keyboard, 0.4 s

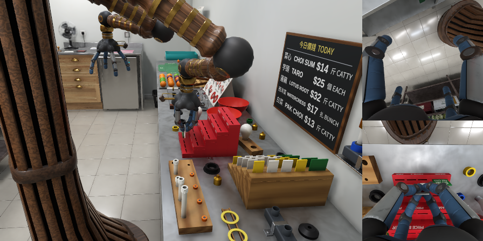R 28 502 1088, -2 100 1, 63 0 77, 5, tips 0 -12 178, 11 -1 178, -1 13 178, -13 0 178. L -413 325 1502, 0 100 0, 50 0 -87, 195, tips 0 110 179, 110 0 179, 0 -110 179, -110 0 179. Base. Camera 602, 1 39 92, 100 -2 0

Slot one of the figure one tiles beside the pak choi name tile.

R> a1 f25 s1 x5 index 0 1 0 middle 1 0 0 ring 0 -1 0
